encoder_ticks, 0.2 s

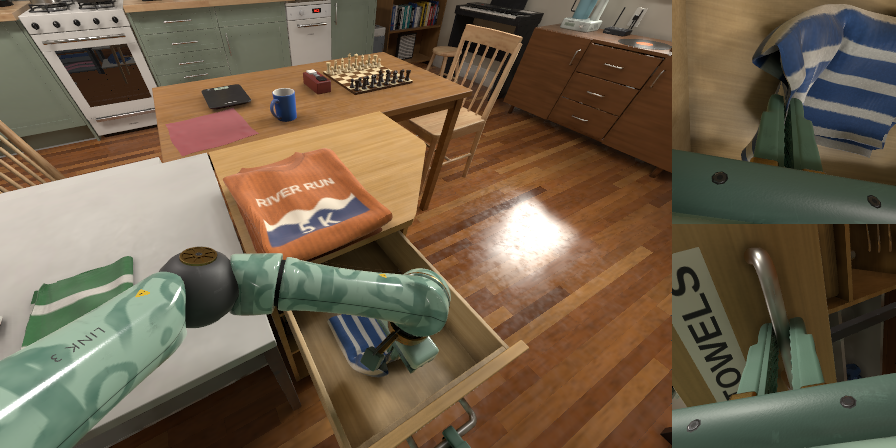R joints 17 63 -94 119 -67 -71 46, 278 -195 635, 84 41 -36, -31 -17 -93, 12. L joints 82 -9 -101 79 95 -96 59, 414 -115 658, 2 1 -100, 89 46 3, 3. Torso joints 184. Base. Head 0 46. Camera 219 0 1217, 70 0 -72, 0 -100 0
2240,2761,980,3406,1286,1244,2572,12,2975,1945,904,2945,3129,950,2719,3,184,0,0,2048,2048,2569

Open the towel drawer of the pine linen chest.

2242,2759,982,3404,1285,1245,2574,6,2942,1953,925,2908,3142,982,2651,0,184,0,0,2048,2049,2569
